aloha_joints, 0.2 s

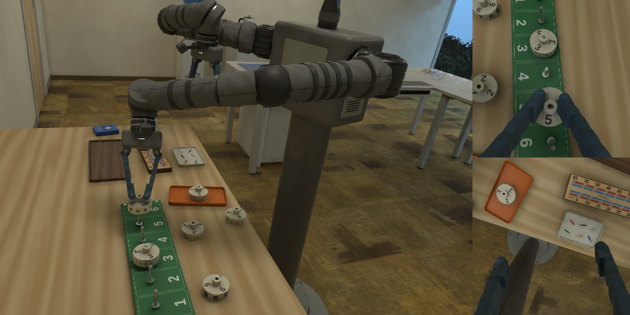R joints 95 49 -77 135 -119 124 -148, 348 -176 280, 0 0 -100, 20 -98 0, 124. L joints 89 -5 -110 54 -140 107 87, 662 33 114, 25 43 -87, 86 -51 0, 18. Camera 996 793 637, -58 -69 -44, -79 60 11
[1.551, -0.084, -1.914, 0.951, -2.442, 1.875, 1.521, 0.15, 1.656, 0.864, -1.338, 2.352, -2.075, 2.166, -2.585, 1.00]

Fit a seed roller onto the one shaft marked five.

[1.548, -0.090, -1.914, 0.938, -2.443, 1.877, 1.525, 0.00, 1.655, 0.865, -1.336, 2.352, -2.074, 2.165, -2.585, 1.00]
